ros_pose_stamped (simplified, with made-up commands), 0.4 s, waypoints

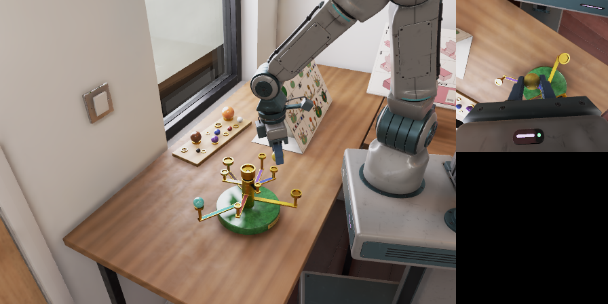R 363 12 164, -14 -6 -99, -25 97 -2, 32. Base. Camera 338 831 758, 16 -80 -58, -98 -17 -3
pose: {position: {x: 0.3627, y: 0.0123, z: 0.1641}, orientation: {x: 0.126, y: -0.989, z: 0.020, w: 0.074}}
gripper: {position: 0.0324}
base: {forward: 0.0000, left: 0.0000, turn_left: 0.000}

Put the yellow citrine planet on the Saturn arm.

pose: {position: {x: 0.3123, y: 0.0811, z: 0.1536}, orientation: {x: 0.179, y: -0.980, z: 0.014, w: 0.087}}
gripper: {position: 0.0007}
base: {forward: 0.0002, left: 0.0000, turn_left: 0.000}
